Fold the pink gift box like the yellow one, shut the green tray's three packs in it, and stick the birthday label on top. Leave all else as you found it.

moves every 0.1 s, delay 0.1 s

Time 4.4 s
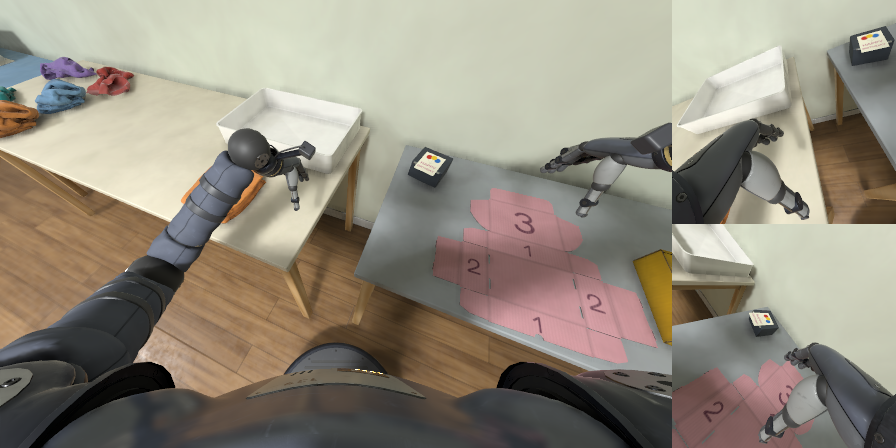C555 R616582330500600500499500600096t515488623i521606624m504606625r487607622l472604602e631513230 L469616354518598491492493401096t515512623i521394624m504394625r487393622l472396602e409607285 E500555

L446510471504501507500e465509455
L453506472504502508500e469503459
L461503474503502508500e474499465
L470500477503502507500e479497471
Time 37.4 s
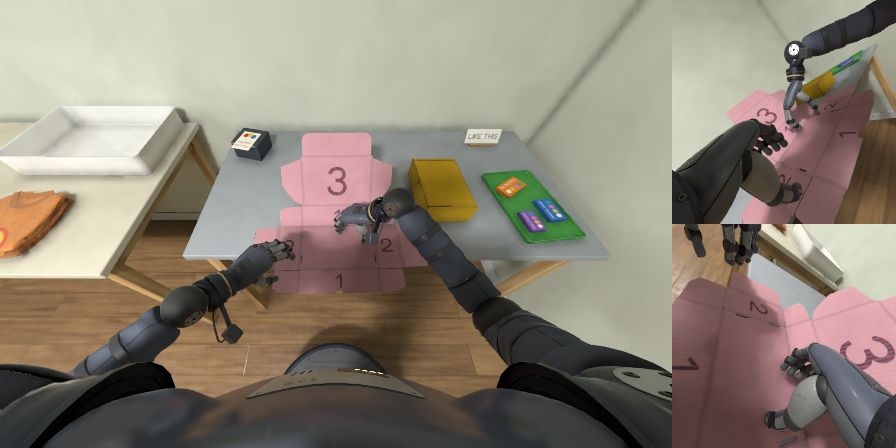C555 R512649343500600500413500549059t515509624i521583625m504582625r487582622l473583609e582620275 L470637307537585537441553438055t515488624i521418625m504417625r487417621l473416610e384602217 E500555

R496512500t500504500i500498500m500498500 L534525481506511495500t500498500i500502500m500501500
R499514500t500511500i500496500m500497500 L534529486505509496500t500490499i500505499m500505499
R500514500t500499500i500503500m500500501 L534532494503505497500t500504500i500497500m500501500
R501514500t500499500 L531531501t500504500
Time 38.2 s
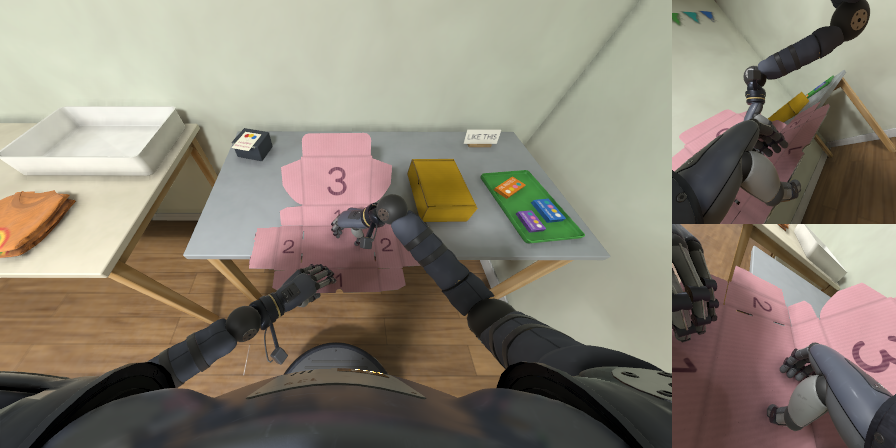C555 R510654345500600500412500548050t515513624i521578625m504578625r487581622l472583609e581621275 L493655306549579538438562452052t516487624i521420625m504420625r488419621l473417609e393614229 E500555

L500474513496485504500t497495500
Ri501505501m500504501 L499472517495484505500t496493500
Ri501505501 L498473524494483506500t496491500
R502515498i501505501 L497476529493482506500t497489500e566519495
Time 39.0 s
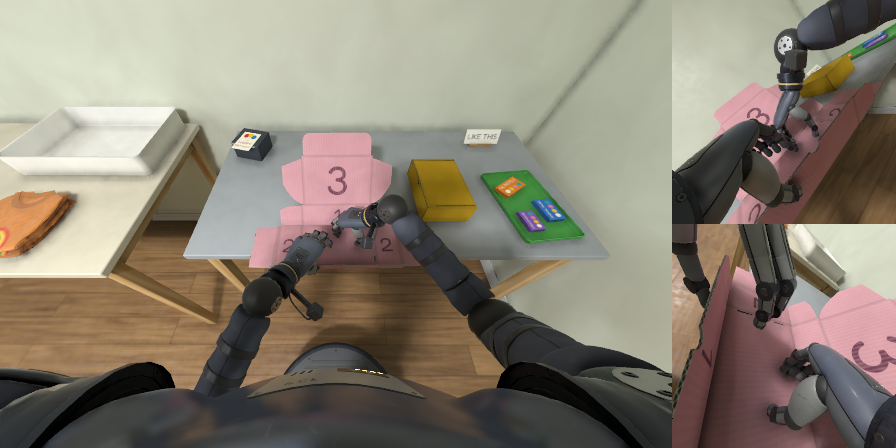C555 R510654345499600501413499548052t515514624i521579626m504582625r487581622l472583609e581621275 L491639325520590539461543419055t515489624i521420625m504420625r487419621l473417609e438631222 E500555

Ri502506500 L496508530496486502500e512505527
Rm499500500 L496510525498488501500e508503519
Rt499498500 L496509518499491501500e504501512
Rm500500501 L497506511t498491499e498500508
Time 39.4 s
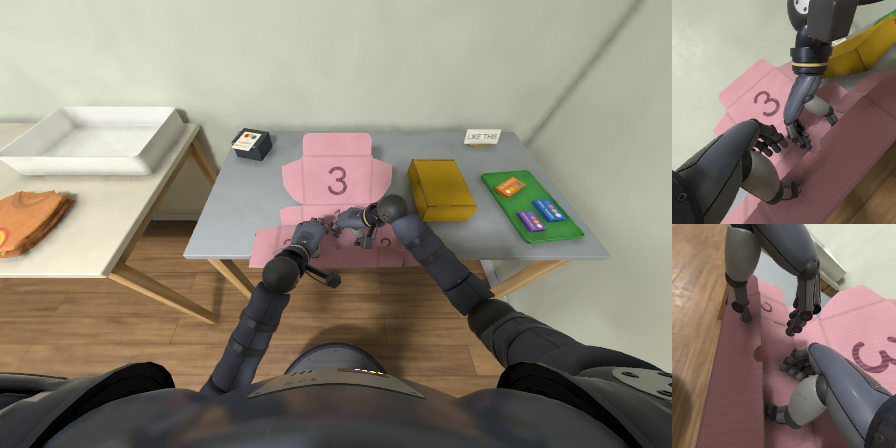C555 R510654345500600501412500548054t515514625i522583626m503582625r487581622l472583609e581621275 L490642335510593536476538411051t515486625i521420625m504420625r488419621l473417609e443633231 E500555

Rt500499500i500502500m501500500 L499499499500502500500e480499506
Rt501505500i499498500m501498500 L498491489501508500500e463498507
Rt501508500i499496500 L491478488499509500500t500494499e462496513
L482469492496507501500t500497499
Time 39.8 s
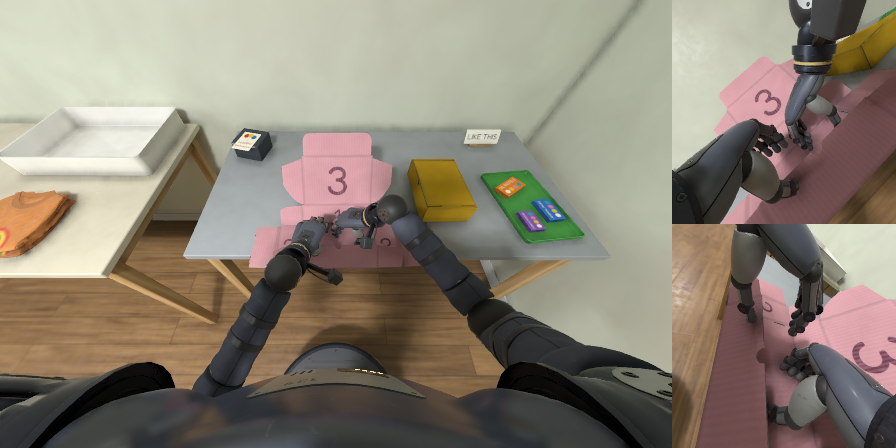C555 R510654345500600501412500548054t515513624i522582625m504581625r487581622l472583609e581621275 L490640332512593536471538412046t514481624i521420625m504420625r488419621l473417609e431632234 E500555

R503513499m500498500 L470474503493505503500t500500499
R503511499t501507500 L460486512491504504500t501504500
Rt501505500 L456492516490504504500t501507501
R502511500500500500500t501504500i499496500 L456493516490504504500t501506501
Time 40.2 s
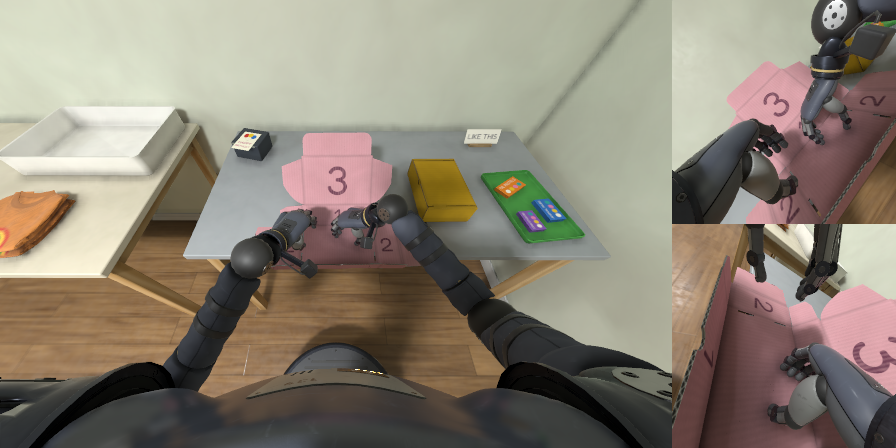C555 R510654344500600500412500548052t514514624i521583626m504580625r487581622l472583609e581621275 L476630333510596525464527411046t514481624i521420625m504420625r488419621l473417609e418628245 E500555

Rt501503500i499497500 L457493516491504504500
Rt501502500 L458494516491504504500
Ri500498500m500501500 L465495514492503503500t500501500
Rt501501500i500499500 L474496510494502503500
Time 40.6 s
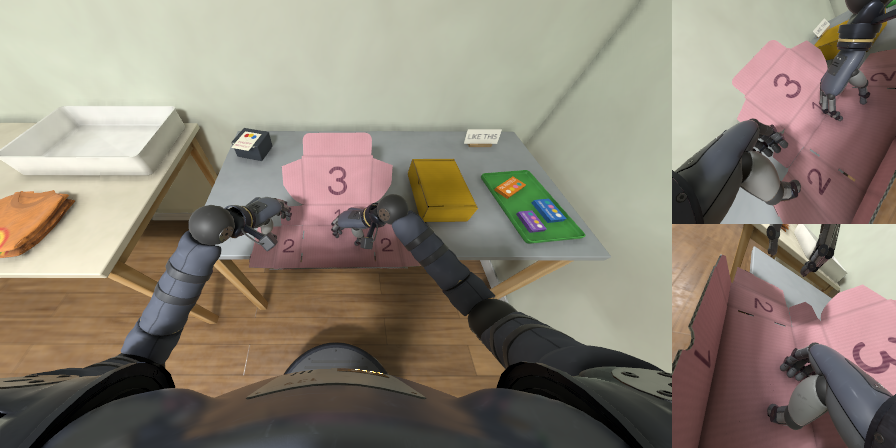C555 R510654344500600500412500548052t515514624i521582626m504579625r487581622l472583609e581621275 L458627339506599512457513411051t515486625i521420625m504420625r488419621l473417609e405621255 E500555

L487498506
L496500503
hold
R502511499
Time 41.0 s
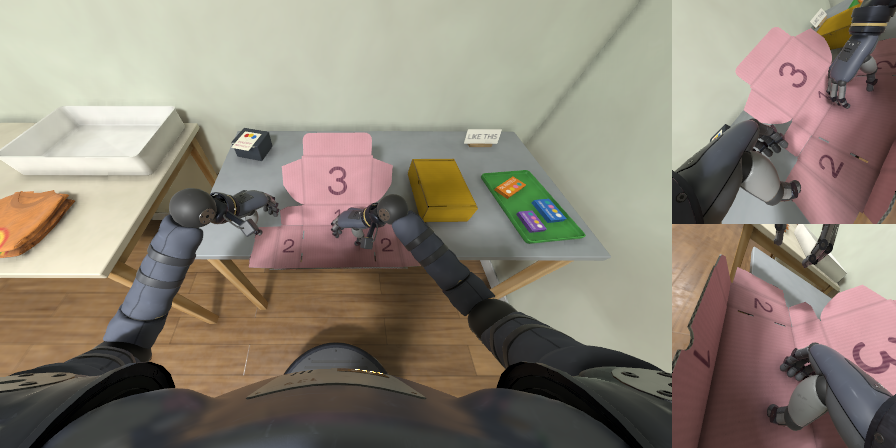C555 R510654344500600501412499548053t515514624i521582625m504580625r487581622l472583609e581621275 L453626340504600508456509411051t515486625i521420625m504420625r488419621l473417609e403619256 E500555

hold
Ri500499500
Rt500502500 L501502502
hold
L501502502
hold
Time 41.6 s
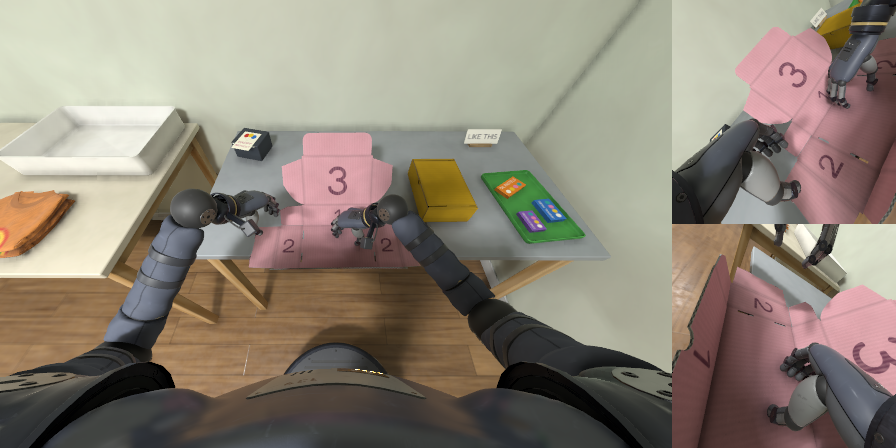C555 R510654344500600501412499548053t515513624i521582625m504580625r487581622l472583609e581621274 L453627340504600508456509411051t515486625i521420625m504420625r487419621l473417609e403619256 E500555

L500501502
hold
L498501508498501499500
L496503520496503497500
L494507534494505495500
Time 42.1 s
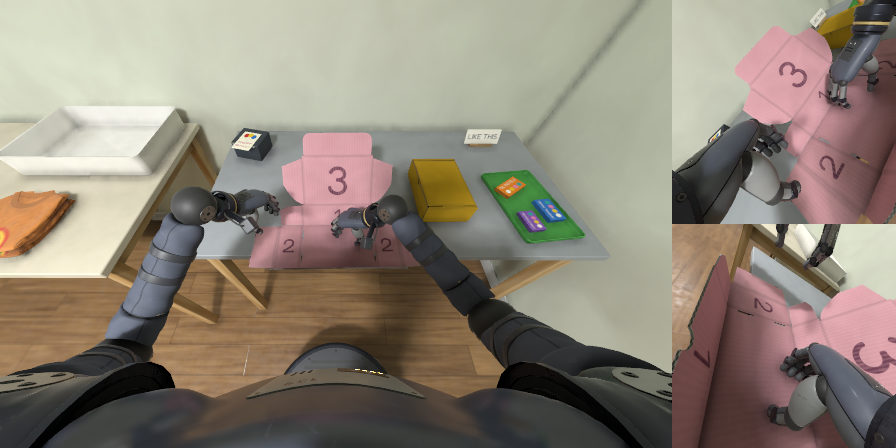C555 R510654344500600501412499548053t514514624i521582625m504580625r487581622l472583609e581621275 L452627344506600505454508411051t515486625i521420625m504420625r488419621l473417609e403618260 E500555

Rt501503500i500498500 L493512546491506492500
L493520551489507491500e515490541
L496530548489507490500
L501537536492506492500
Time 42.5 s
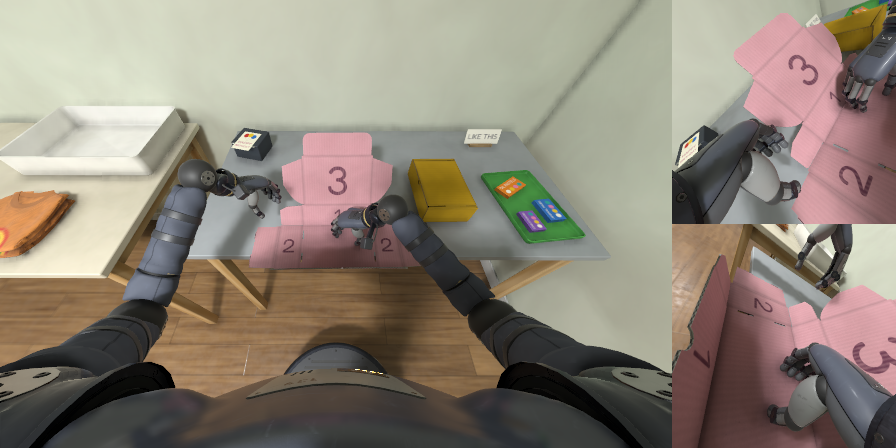C555 R510654344499600501412499548053t515513624i521582625m504580625r487581622l472583609e581621274 L450635362518598489446501416051t515486625i521420625m504420625r487419621l473417609e409614276 E500555

L505539520
L507532499
Rt500503500 L507515477501497501500
L509499465502495502500
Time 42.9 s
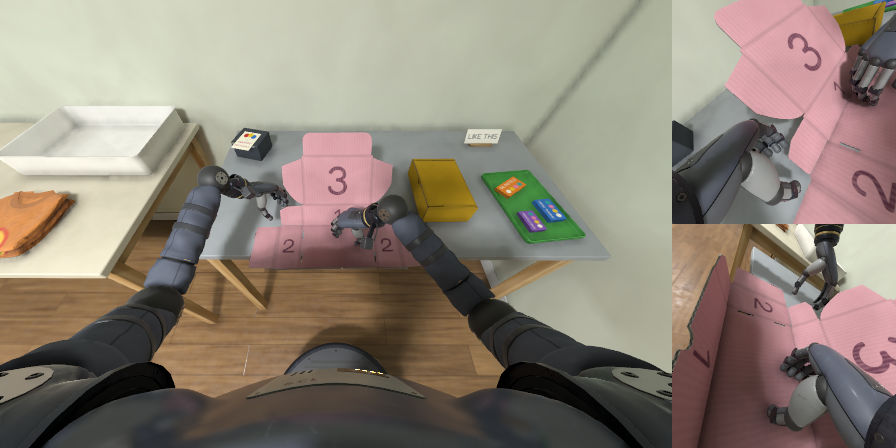C555 R510654344499600501412499548053t515513624i521581625m504580625r487581622l472583609e581621274 L453647363521597486445500416051t515486625i521420625m504420625r487419621l473417609e412616275 E500555

Ri500499500 L511491463502492504500
L518489467502490506500
L527489472502489506500i501501500
L533491479502489506500
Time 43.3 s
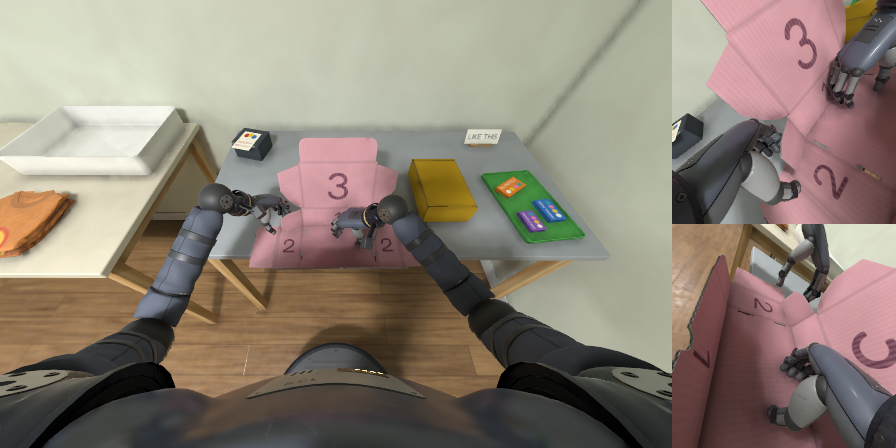C555 R510654344499600501412499548053t515513624i521581625m504580625r487581622l472583609e581621274 L460642349515599493457500409051t515486625i520420625m504420625r487419621l472417609e411621262 E500555

L538495488502490506500
L539499497502490506500e533511503
L538503504502491505500i501500500e536509507
L534507510501491505500
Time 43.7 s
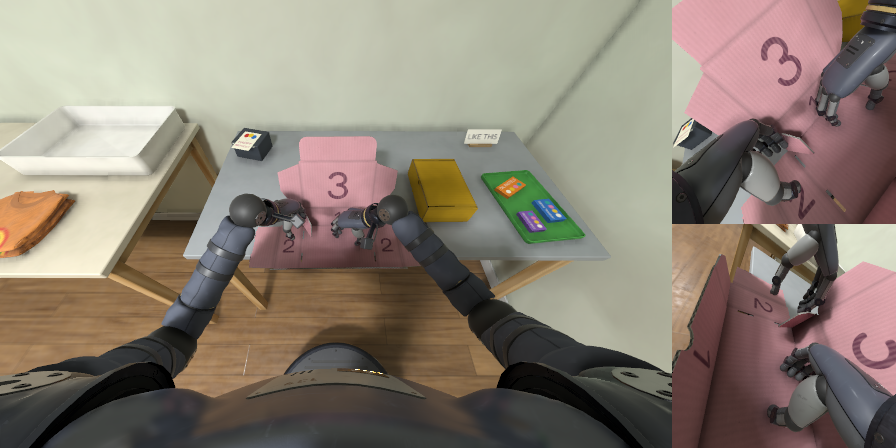C555 R510654344499600501412499548053t515513624i521582625m504580625r487581622l472583609e581621274 L475642346508600498472500404051t515486625i521420625m504420625r487419621l473417609e424626263 E500555

L528511515501492506500e523500517
L521512516501493505500e511495519
Ri500498500m500499500 L514511513501494503500i500499500e504494516
L508508510500496502500e501496511
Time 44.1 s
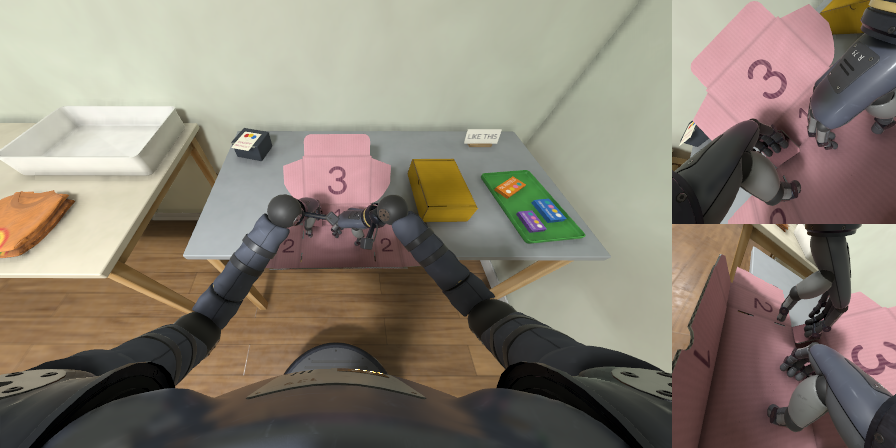C555 R510654344499600501412499548053t515513624i521582625m504580625r487581622l472583609e581621274 L484646351501600500483500402051t515486625i521421625m504420625r487419621l473417609e430625270 E500555

L504505507e499496509
L501496504e496496507
L497479498500501499500i500499500e493495507
L495463494500502498500
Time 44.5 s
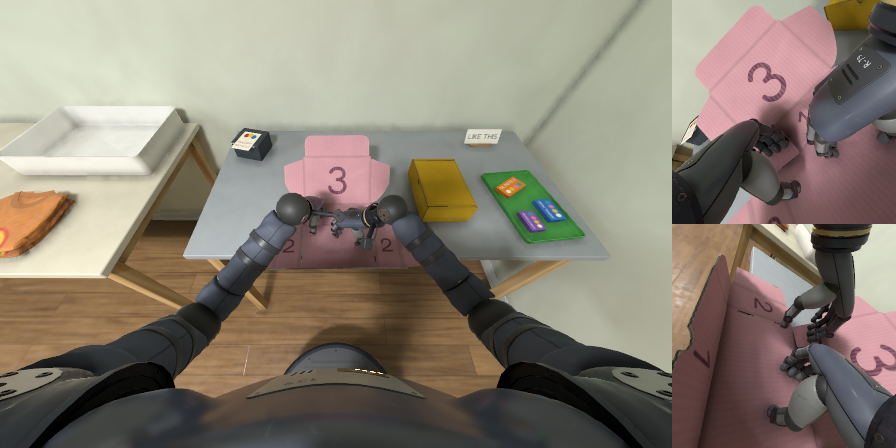C555 R510654344499600501412499548053t515513624i521582625m504580625r487581622l472583609e581621274 L485643352501600500484500401051t515486625i521420625m504420625r487419621l473417609e429623273 E500555

L494456494500503498500
L486462495501504499500
L469478496506506498500
L459494491509507497500
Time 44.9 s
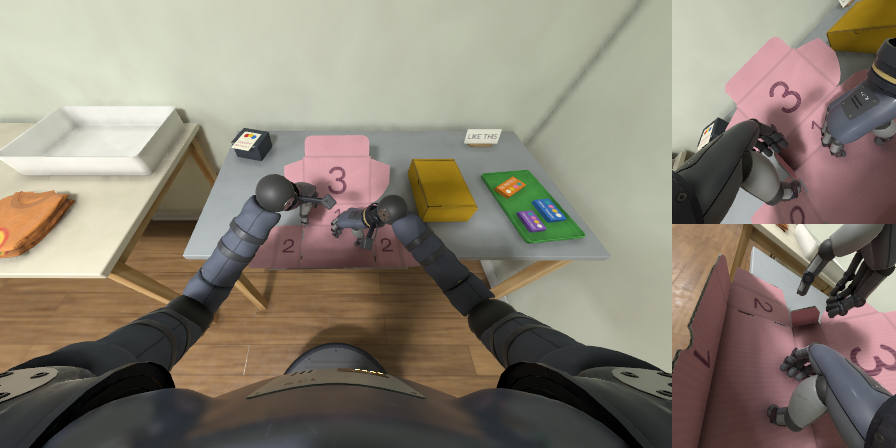C555 R510654344499600501412499548053t515514623i521582625m504580625r487581622l472583609e580621274 L478627350504600504478505403052t515486625i521420625m504420625r487419621l473417609e422621274 E500555

L460505478510507496500
L470510467511507496500
L481513459511507497500
L490515455511507497500
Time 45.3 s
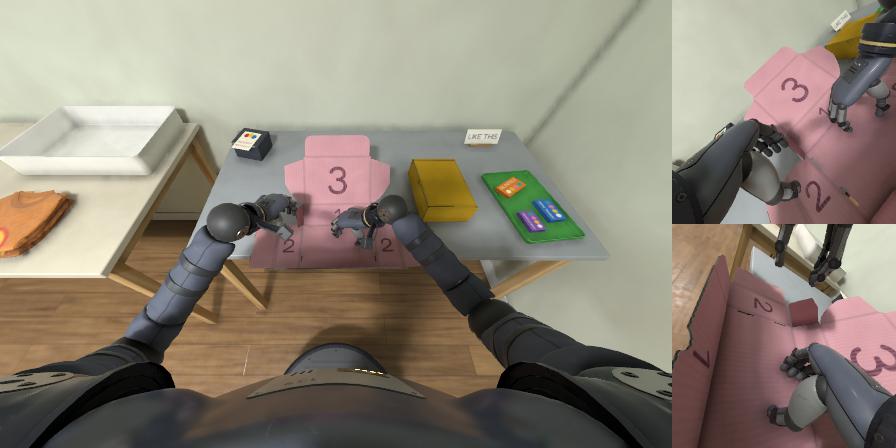C555 R510654344499600501412499548053t515513624i521581625m504579625r487581622l472583609e581621274 L465630337510598520468522408052t515486625i521420625m504420625r487419621l473417609e404621250 E500555

Rt501502501m500501501 L496516454511507497500
L501516454511507497500
Ri500499500 L504516454511507497500
L505520467509505497500
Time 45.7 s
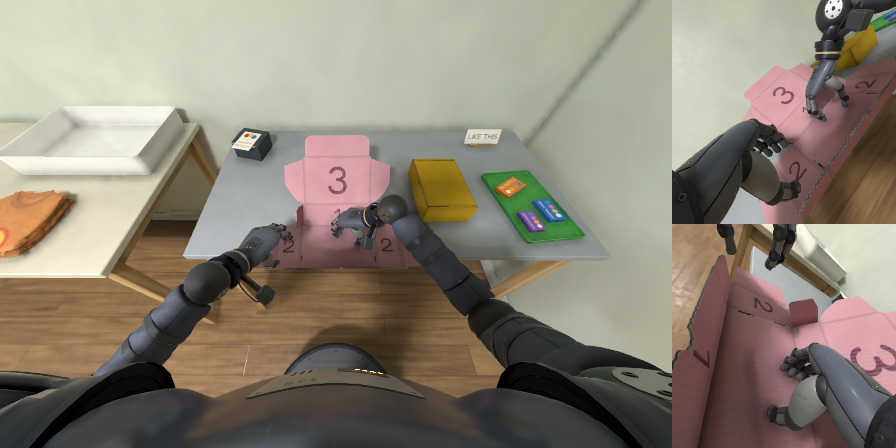C555 R510654344500600501412500548052t515513624i521581625m504579625r487581622l472583609e581621275 L465636317517592535460539417052t515486625i521420625m504420625r487419621l473417609e395614221 E500555

Rm500501500 L502527492
Rt500501500 L499524516
L496509529498499501500
L499496533496499502500
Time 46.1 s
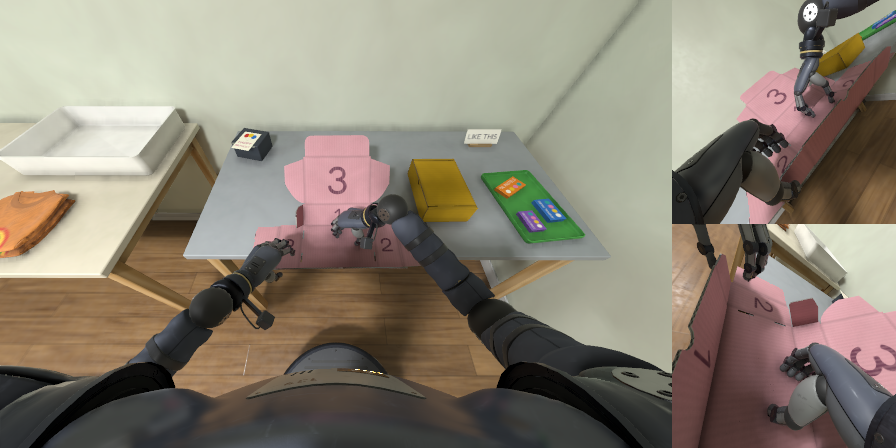C555 R510654344500600500412500548052t515514624i521580625m504580625r487581622l472583609e581621275 L465644320518591538460542419052t515487625i521420625m504420625r487419621l473417609e396615219 E500555

Ri500501500 L506491534494498502500
Rt500501500 L514491533494496503500
L523493528494496503500
L529496521494497503500
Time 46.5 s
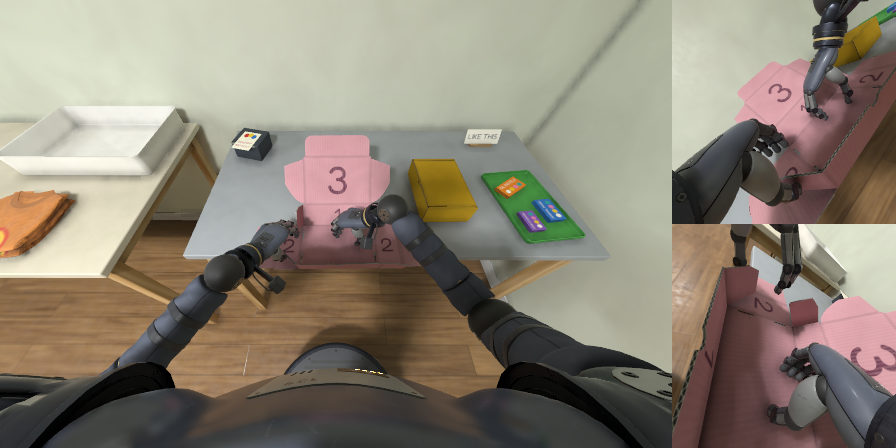C555 R510654344500600501412500548052t515513624i521580625m504580625r487581622l472583609e581621274 L470640332513594530462533414054t515489625i521420625m504420625r487419621l473417609e404622237 E500555

L532498513494497503500t500497499
L533502504494497502500t501496499
L531505497495497502500
L526508492495497502500
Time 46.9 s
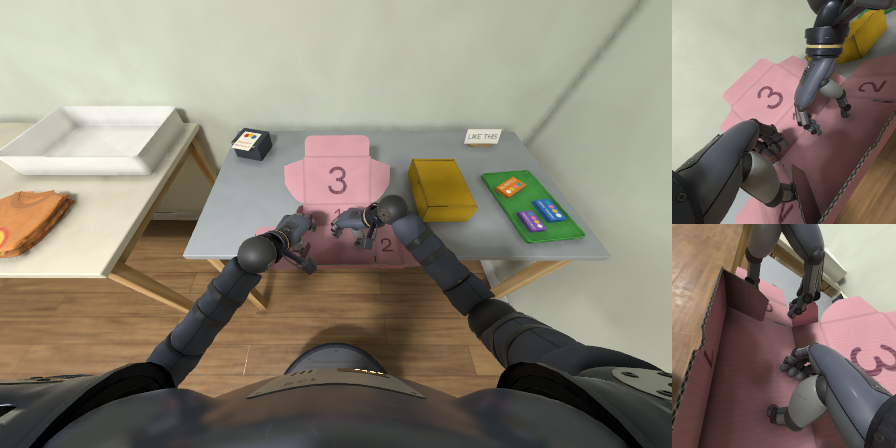C555 R510654344500600501412500548052t515514624i521581625m504580625r487581622l472583609e581621274 L483641334509597523465524410051t514486624i521420625m504420625r487419621l473417609e419628246 E500555

L520509488496497502500
L515510487496497501500t502499501
L510509488497498501500t502500501
L506508491498499501500
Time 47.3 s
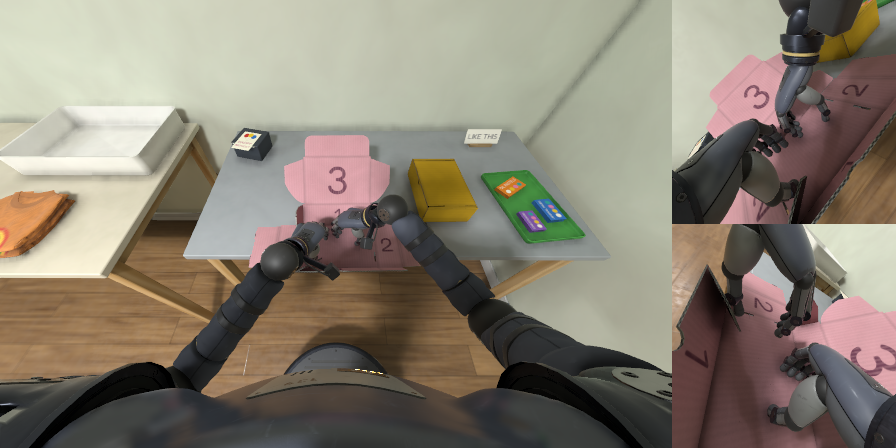C555 R510654344500600501412500548052t515514624i521581625m504580625r487581622l472583609e581621274 L490644329506598518468519407050t515485624i521420625m504420625r487419621l473417609e427631244 E500555

L504506494
L501496500t501501500
L498479505t501502500
L496467509501501499500
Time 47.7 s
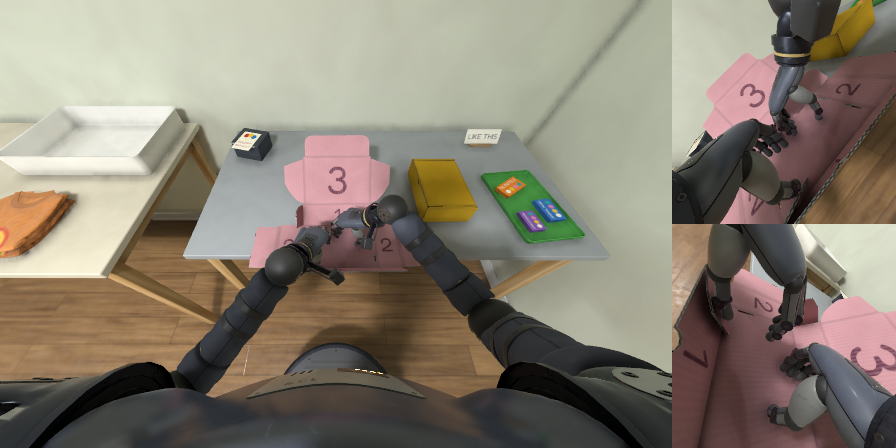C555 R510654344500600501412500548052t515514624i521581625m504580625r487581622l472583609e581621275 L490642328506598517468518407050t516485624i521420625m504420625r487419621l473417609e428631245 E500555

L496464509t500502500
L496471507501501500500
L498485505t499501500
Lt499500500
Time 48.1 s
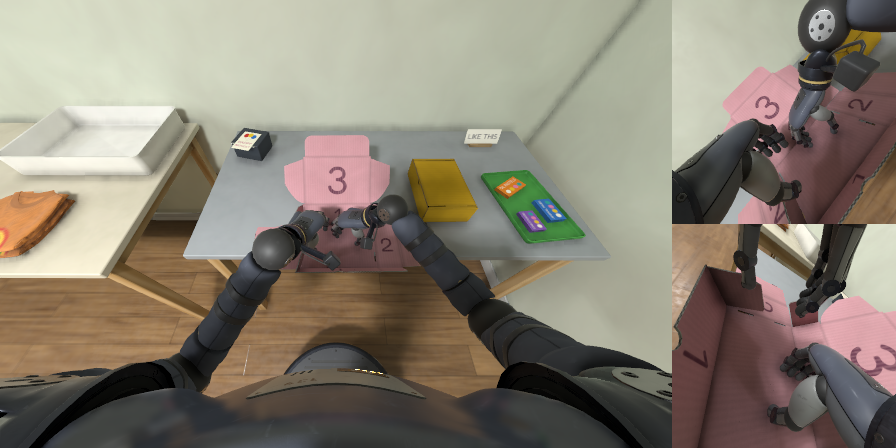C555 R510654344500600501412499548052t515514624i521581625m504580625r487581622l472583609e581621274 L489630330506598519467520408052t516487624i521420625m504420625r487419621l473417609e429630252 E500555

hold
hold
hold
L500501501
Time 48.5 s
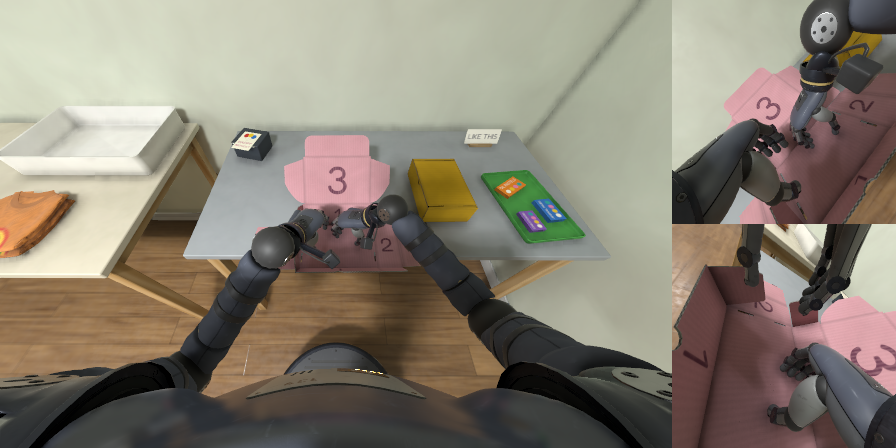C555 R510654344500600501412500548052t515514624i521581625m504580625r487581622l472583609e581621274 L489630330506598519467520408052t515487624i521420625m504420625r487419621l473417609e429630252 E500555

hold
hold
R502505499499501500500t500500501 L502498504499502500500
R503496499499504500500t500499501m500501501r500501500l500501500 L504495509498506501500
R504483500500507500500t501497501i500501501m500502501r500502500l500502500 L507500514497510502500
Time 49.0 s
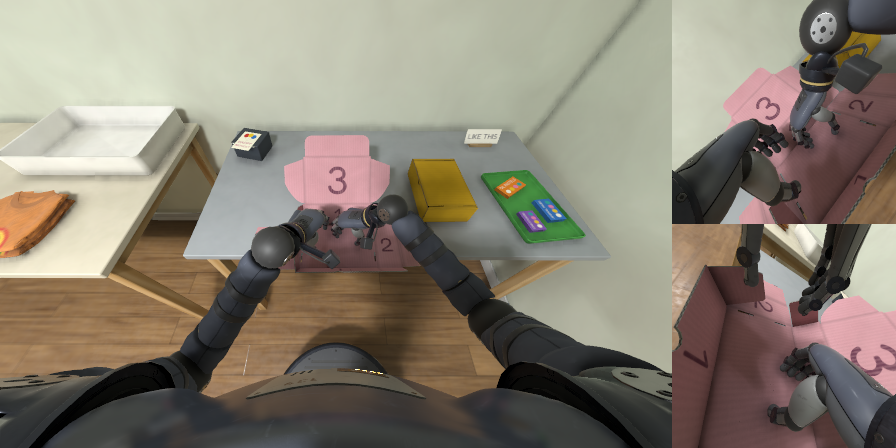C555 R510654344500600500413500549052t514514624i521581625m504581625r487581622l472583609e581621274 L489629331507598518465519408052t515487624i521420625m504420625r487419621l473417609e429630255 E500555

R505468500501510500500 L508511515496513503500
R508463499500511500500m500501500 L506521511495515503500
R513464500500511500500t500501500m500499500r500499500l500499500 L503527507495516503500
R523473507499510501500t500503500i500499500r500498500l500498500 L502530505496516503500
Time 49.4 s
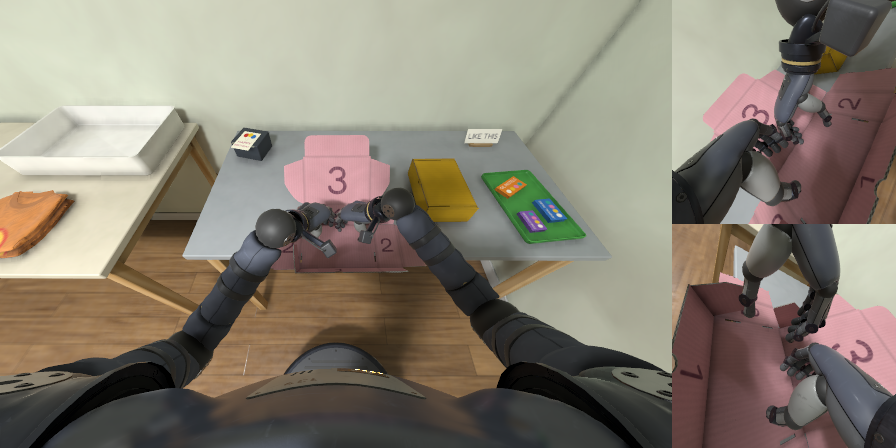C555 R513641343500600500421500561056t515512625i521582626m504582626r487583622l472585609e583620275 L492635336505599510446511416052t515487624i521420625m504420625r488419621l473417609e426627262 E500555

R533485516497508503500t500508499i500496499m500497499 L502531504496516503500
R541493522495506505500t500503500i500499500m500499500 L502530502495516503500
R543496524495506506500t500499500i500499500 L501530502495516503500
R542497525495506505500 L501525501497512502500
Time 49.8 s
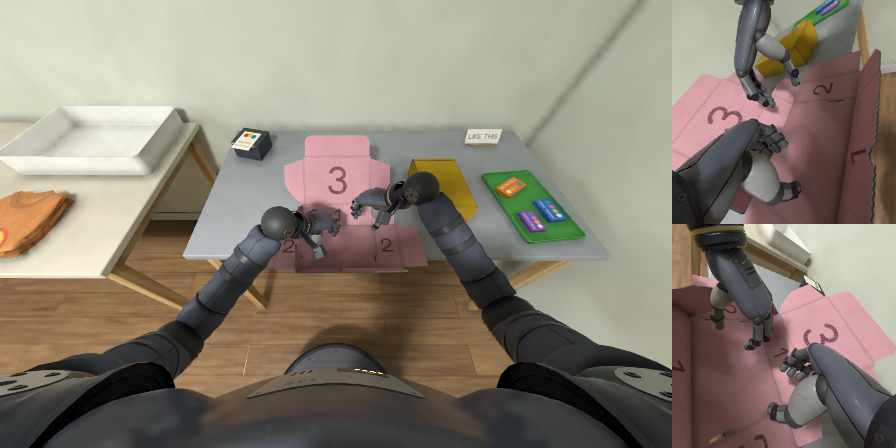C555 R528635350495600495429499570049t515517624i521580625m504580625r487581622l472583609e590616276 L492648337501600502428502431052t515487624i521420625m504420625r487419621l473417609e421624266 E500555

R541498525495506505500 L500518500
R541499525495506505500 L500513499500501500500
R541502525496506505500 L500512499
R536511526496506505500 L499512499
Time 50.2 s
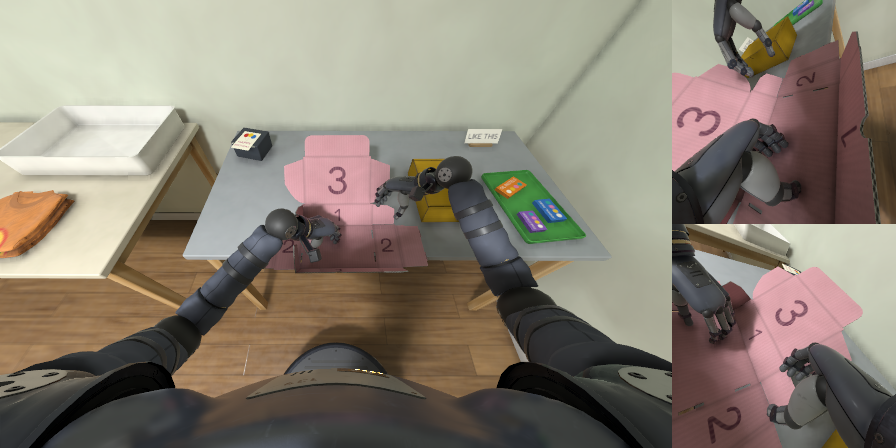C555 R543634360487599490434499575052t515514625i521580626m504580626r487581622l472583609e594612278 L493654337500600500422501437052t515487624i521420625m504420625r487419621l473417609e421624266 E500555

R529521527495506505500
R516530521496505503500
R503535511
R494526493 L498512499i499500500
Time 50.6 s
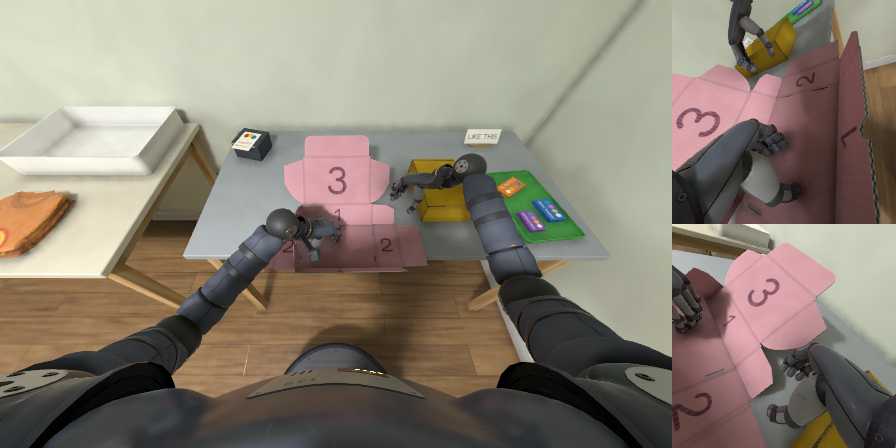C555 R555642370479597484441500581052t515514625i521580626m504580626r487581622l472583609e593610283 L493654337500600500422500437053t515488624i521420625m504420625r488419621l473417609e421624267 E500555

R492509474501502499500 Lt501498500
R492493464502506497500
R489485464503509495500e509514464 Lt501497501
R481484469503510494500
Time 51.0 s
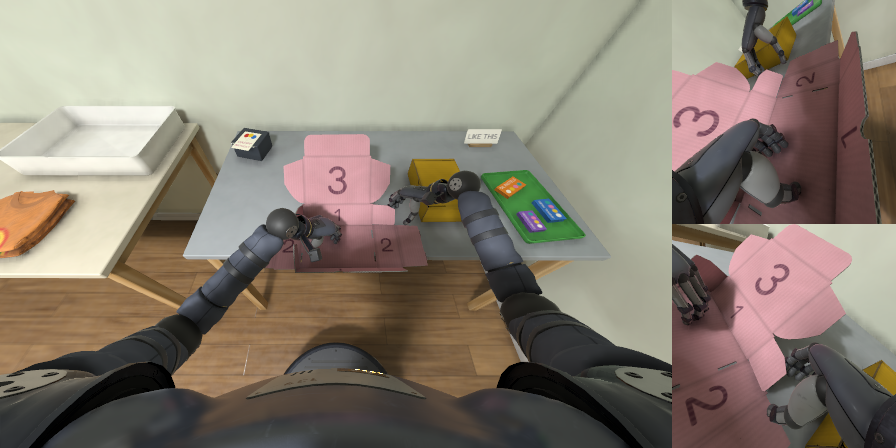C555 R552646359481597488446500584052t515514625i521581626m504580626r487581622l472583609e596616270 L493654338500600501422501437053t514488624i521420625m504420625r487419621l473417609e421624267 E500555

R471486475502510494500 L498512499t501496501
R465490483502510495500
R462494490502510495500 Lt502496501m500499501
R462499497502510494500
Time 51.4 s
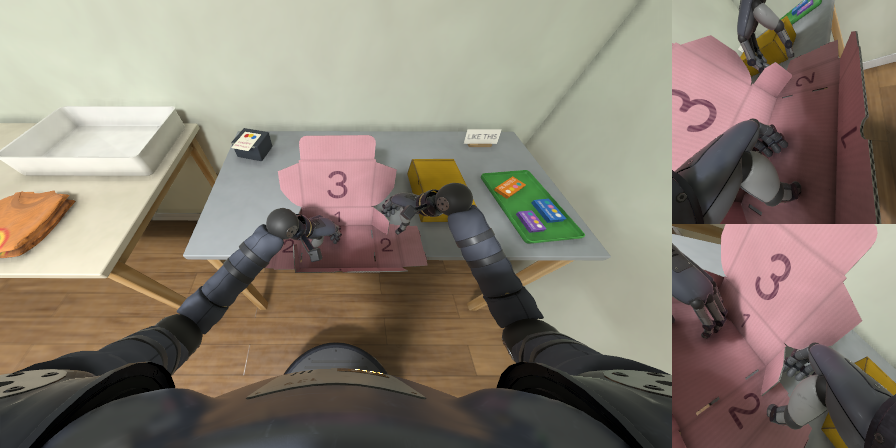C555 R540640349488599495460500592052t515514625i521580626m504580626r487581622l472583609e591621265 L493654338500600500422500437053t514488624i521420625m504420625r487419621l473417609e421624267 E500555

R463505504502510494500 Li500500501
R466510509501509495500 Lt502496500
R471514513501508495500
R479514514501507495500 Li501500499
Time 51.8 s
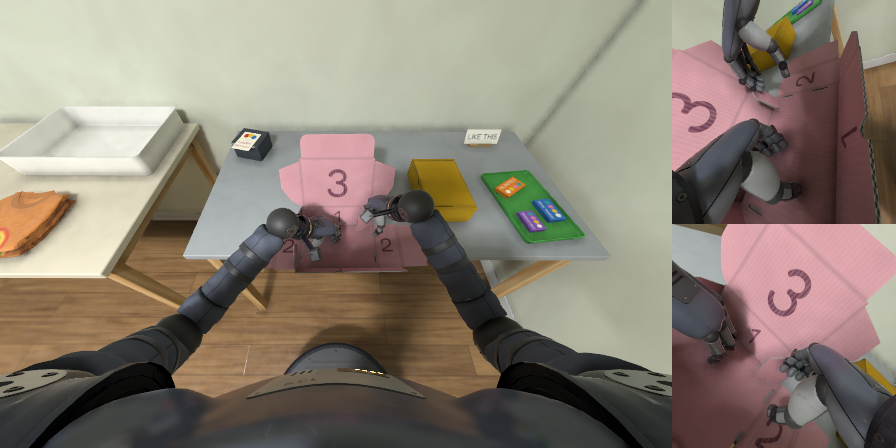C555 R526642351495600499474500597052t515514625i521580626m504580626r487581622l472583609e578625269 L493654338500600500422500437052t515487625i521420626m504420626r487419621l473417609e422624267 E500555

R487512512501505497500i500501500 Lm500499500
R493509508500503498500
R497506506 Lt502496500
R500492502
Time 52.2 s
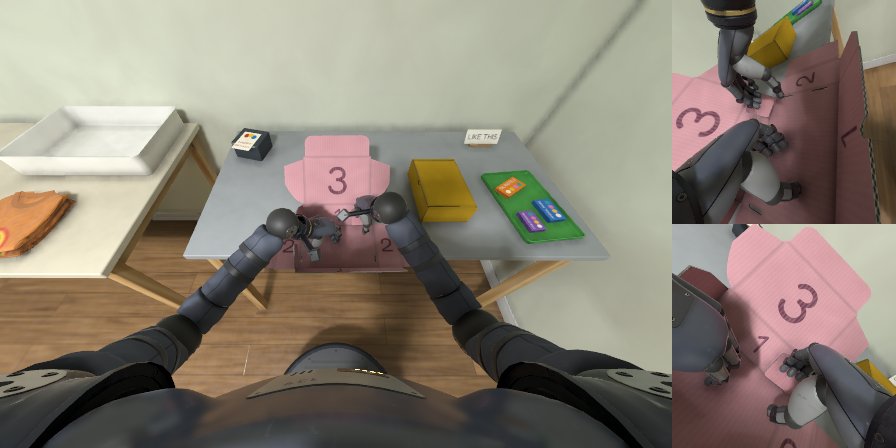C555 R521647355500600500480500598052t515514625i521580626m504580626r487581622l472583609e572625271 L493654338500600500422500437052t515487625i521420625m504419625r487419621l473417609e421624267 E500555

R503473498500498501500i500501500
R506460496500497502500i500502499 Lt502495500
R507456495499497502500
R518465495502496502500i500501500 Lm499499501
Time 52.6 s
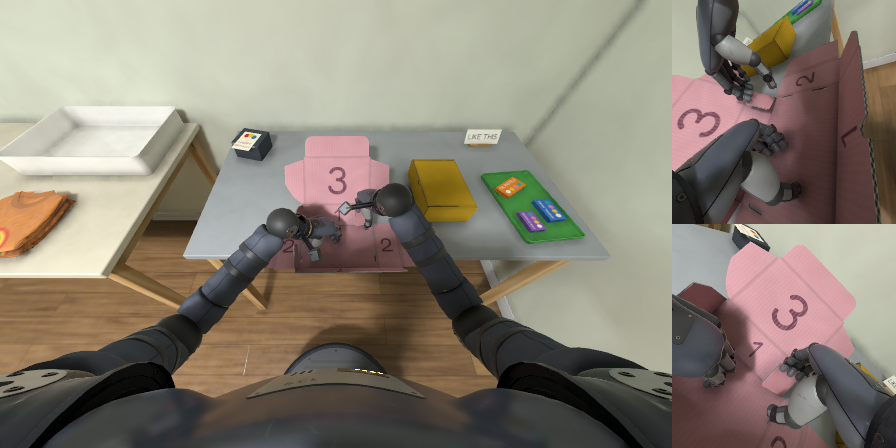C555 R523634353498600500478499597052t515514625i521581625m504580626r487581622l472583609e574623275 L493654338500600500422500437053t515487624i522420625m504419625r487419621l473417609e421624267 E500555

R535482493506495502500i500499501
R543498483509494503500 Lt501495500
R540507471511493504500i500499500
R529512461511493504500
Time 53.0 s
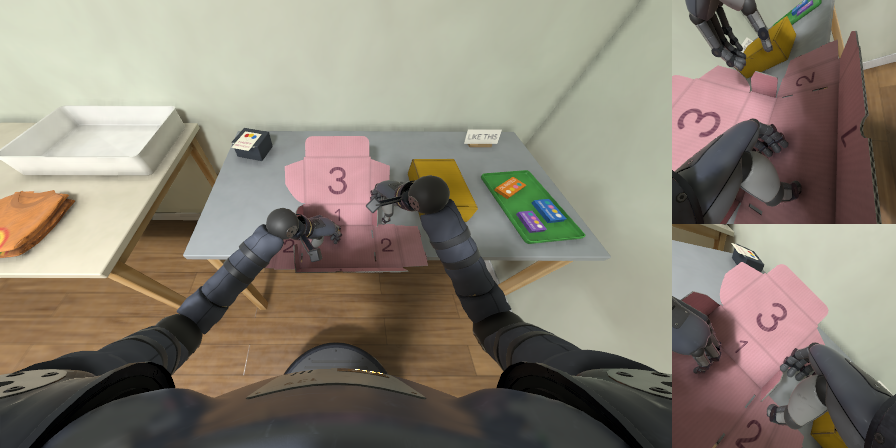C555 R536627347494599510470488595052t515514625i521581626m504580626r487581622l472583609e590623261 L493654338500600500422500437053t515488624i522420625m504420625r487419621l473417609e421624267 E500555

R517515455511493504500
R508518453511493503500 Lt502494500
R504520452511493503500
R500520452510493504500 Lt502494500
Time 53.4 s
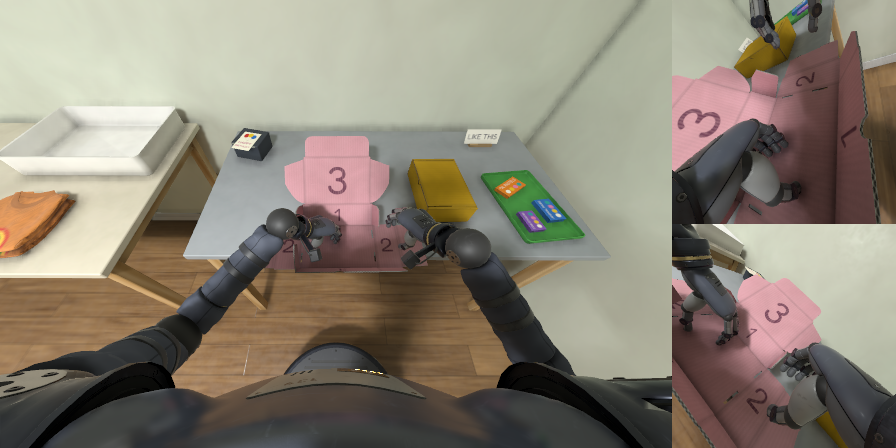C555 R543633328487596526462471588052t515514625i521580625m504580626r487581622l472583609e603619228 L493654338500600500422500437053t515487624i522420625m504420625r487419621l473417609e421624267 E500555

R497520452510493504500
R497523471508495502500 Lt502493500
R499527500
R501519523
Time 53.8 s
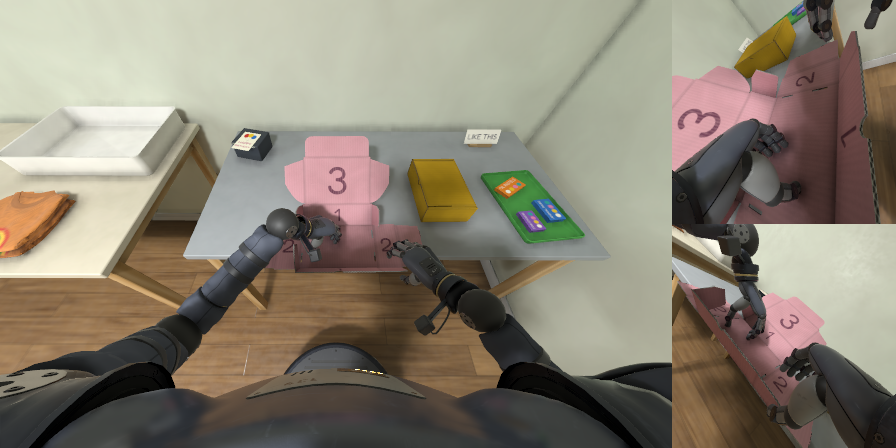C555 R542642313480591537456458579052t515514625i521580625m504580626r487581622l472583609e605612211 L493654338500600501422500437052t515487624i522420625m504419625r487419621l473417609e421624267 E500555

R503502532497501500500
R499490532496502498500e494517535
R492486532495503497500e484522539
R483487530494503497500e475524541
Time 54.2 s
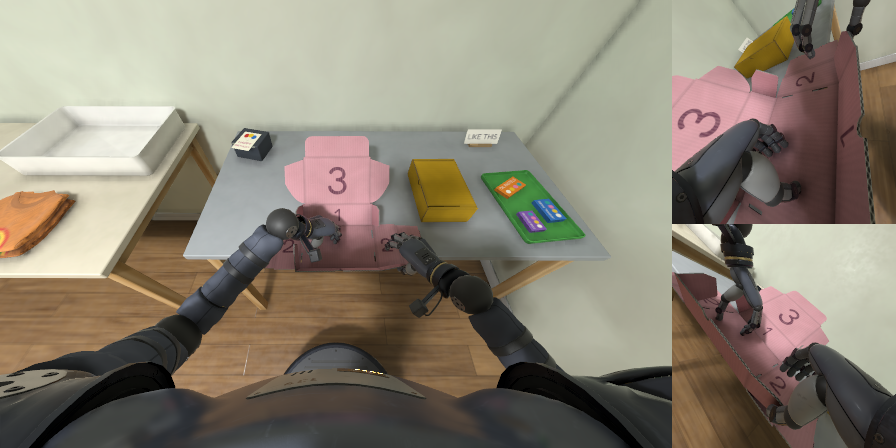C555 R542642325482592534457461582054t515512625i521580625m504580626r487581622l472583609e602619225 L493654338500600501422500437052t515487624i522420625m504419625r487419621l473417609e421624267 E500555

R475490526493503497500
R469495518494504498500 Lt502493500
R467499511494504498500t501503499
R468503503494503498500 Lm500499500
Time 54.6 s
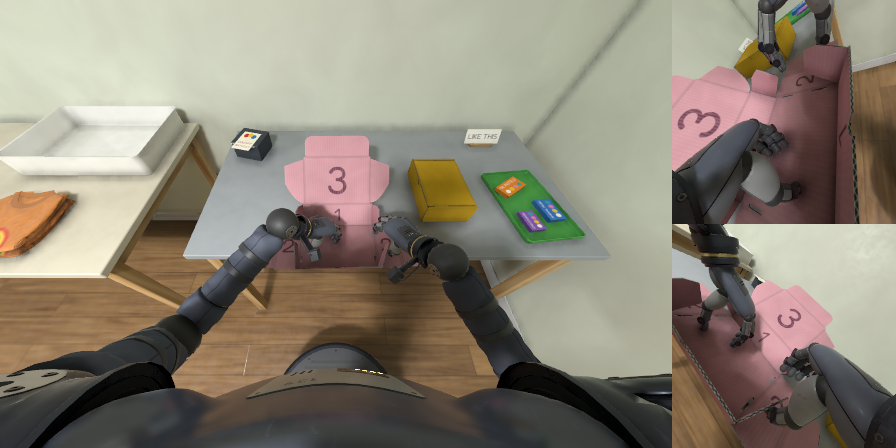C555 R531639333487596527460470587054t514512625i521580625m504580626r487581622l472583609e588628239 L493654338500600501422500437052t515487624i522420625m504419625r487419621l473417609e421624267 E500555

R471507497495503497500
R476510492495503498500t501502500
R480511490496502498500 Lt502493500m500500501
R486512489496502499500 Li499500501
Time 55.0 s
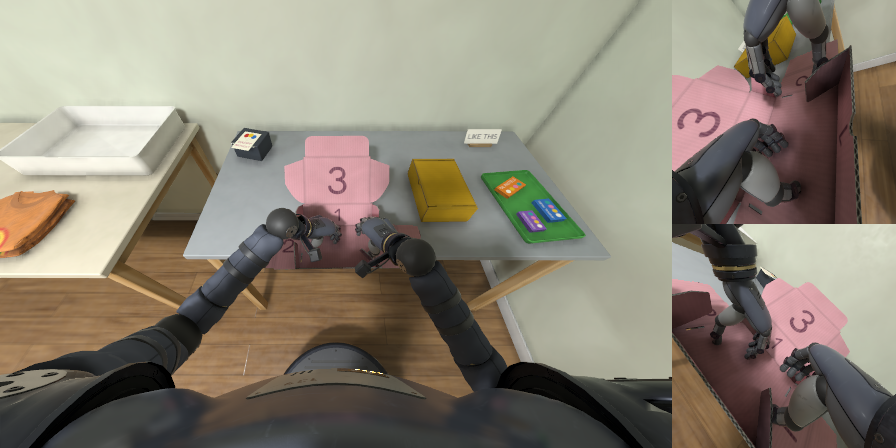C555 R520641331492598520463479590052t514514624i521580625m504580626r487581622l472583609e576631241 L493654338500600500422500437052t515487624i522420625m504419625r487419621l473417609e421624267 E500555

R491511490497502499500t502500501
R495508493498501499500
R497505497 Lt502492500
R500494501t501499500
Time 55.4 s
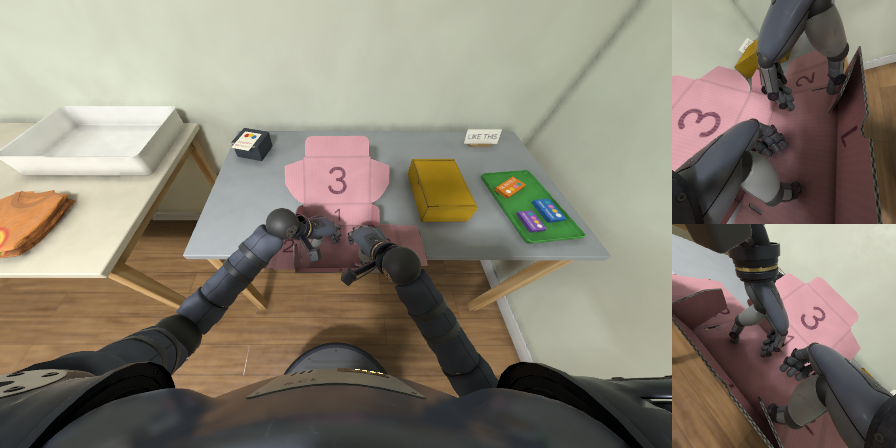C555 R517645327494598517464482592051t515515625i521580625m504580626r487581622l472583609e574632238 L493654338500600501422501437052t515487624i521420626m504419625r487419621l473417609e421624267 E500555

R503477506500500501500t501498500
R504465509501500501500 Li499499500m501500501
R504463509501499501500
R504473506501499500500t500499500
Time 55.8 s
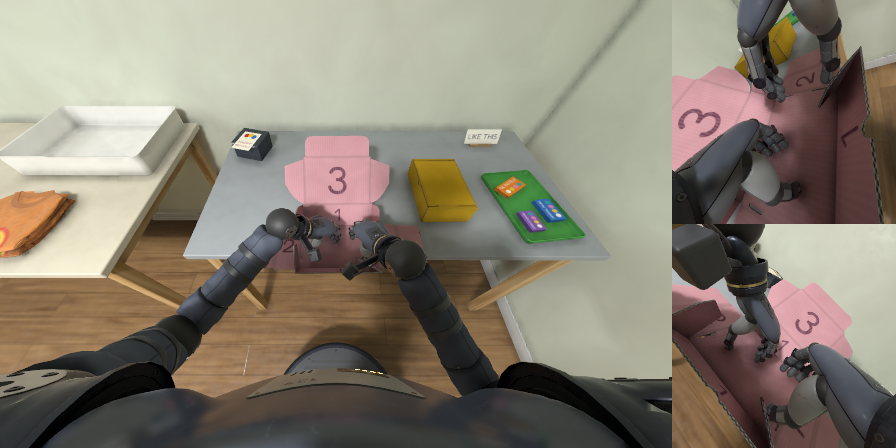C555 R518634328493598518464481591052t516514625i521580625m504580626r487581622l472583609e573632245 L493654338500600501422501437052t515487624i521420626m504419626r488419621l473417609e421624267 E500555

R502488504 Li500499500
Rt499500500
hold
hold
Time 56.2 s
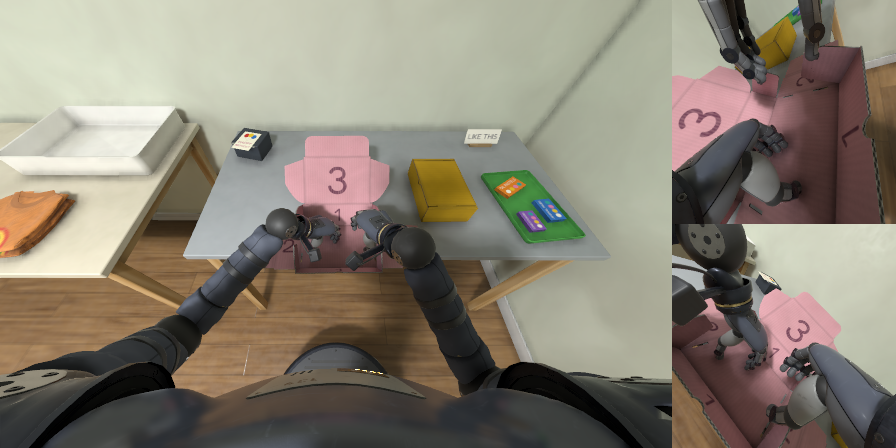C555 R518629329493598519464480591052t516513625i521580625m504580626r487581622l472583609e572631247 L493654338500600501422501437052t516487624i521420626m505419626r487419621l473417609e421624267 E500555

Lm499501500
hold
R501503503
hold
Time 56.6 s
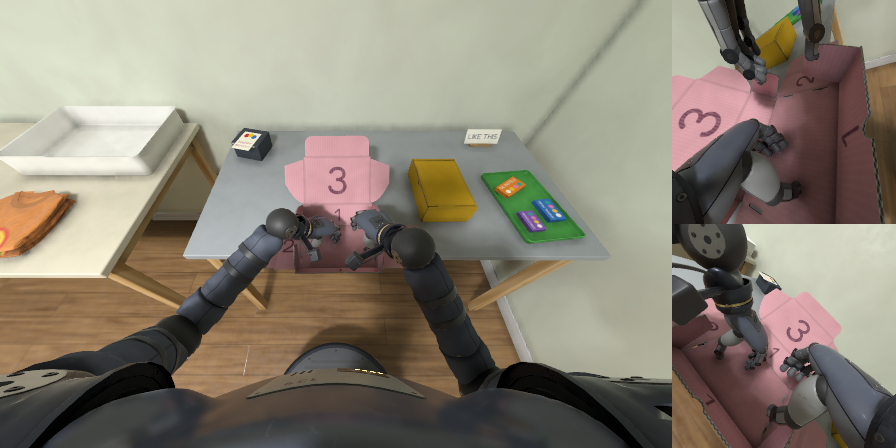C555 R518629329493598519464480591052t515513625i521580625m504580626r487581622l472583609e572631247 L493654338500600501422501437052t515487624i520420626m504419625r488419621l473417609e421624267 E500555

Lt501491500
Li501499499
hold
hold
Re490502496 Li500500501
